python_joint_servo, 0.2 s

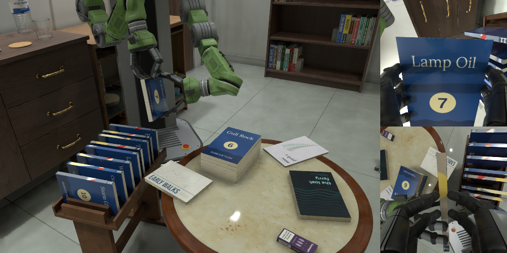R joints -17 -34 83 79 127 136 -97, 471 -82 787, 33 8 -94, -43 -88 -23, 11, tips 18 -13 146, 18 14 146, -18 15 146, -18 -12 145. L joints -3 10 44 23 128 -141 -70, 446 -46 702, -43 -88 -18, 32 4 -95, 126, tips 19 74 146, 18 -74 146, -18 -75 145, -18 74 146. Torso joints 507. Base. Camera 1478 -254 1150, -83 26 -49, 31 95 -4
right.servo_j([-0.302, -0.599, 1.443, 1.375, 2.223, 2.382, -1.693])
right.gripper.move(0.011)
right.move_thumb(0.018, -0.013, 0.146)
right.move_index(0.018, 0.014, 0.146)
right.move_middle(-0.018, 0.015, 0.146)
right.move_ring(-0.018, -0.012, 0.145)
left.servo_j([-0.046, 0.172, 0.765, 0.393, 2.238, -2.469, -1.217])
left.gripper.move(0.126)
left.move_thumb(0.019, 0.074, 0.146)
left.move_index(0.018, -0.074, 0.146)
left.move_middle(-0.018, -0.075, 0.145)
left.move_ring(-0.018, 0.074, 0.146)
torso.move(0.507)
base.move(0.000, 0.000, 0.000)

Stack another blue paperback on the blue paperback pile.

right.servo_j([-0.302, -0.599, 1.443, 1.375, 2.224, 2.383, -1.693])
right.gripper.move(0.014)
right.move_thumb(0.018, -0.015, 0.145)
right.move_index(0.018, 0.016, 0.145)
right.move_middle(-0.018, 0.015, 0.145)
right.move_ring(-0.018, -0.014, 0.145)
left.servo_j([-0.047, 0.170, 0.768, 0.396, 2.236, -2.467, -1.217])
left.gripper.move(0.118)
left.move_thumb(0.019, 0.049, 0.151)
left.move_index(0.018, -0.033, 0.152)
left.move_middle(-0.018, -0.034, 0.152)
left.move_ring(-0.018, 0.031, 0.152)
